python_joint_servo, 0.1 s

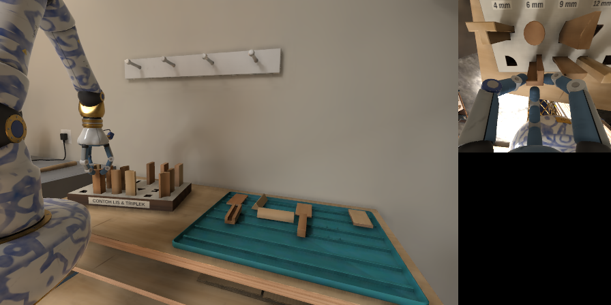R joints -32 21 -4 116 3 43 132, 412 194 122, -1 1 -100, -29 -96 -1, 21, tips 0 -22 147, 20 12 146, -9 5 143. Torso joints 587. Base. Camera -141 -502 314, 93 35 -15, 35 -94 3
arm.servo_j([-0.556, 0.375, -0.073, 2.026, 0.059, 0.746, 2.308])
arm.gripper.move(0.021)
arm.move_thumb(0.000, -0.022, 0.147)
arm.move_index(0.020, 0.012, 0.146)
arm.move_middle(-0.009, 0.005, 0.143)
torso.move(0.587)
base.move(0.000, 0.000, 0.000)

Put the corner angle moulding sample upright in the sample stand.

arm.servo_j([-0.556, 0.376, -0.073, 2.025, 0.060, 0.746, 2.308])
arm.gripper.move(0.019)
arm.move_thumb(0.000, -0.023, 0.147)
arm.move_index(0.020, 0.012, 0.147)
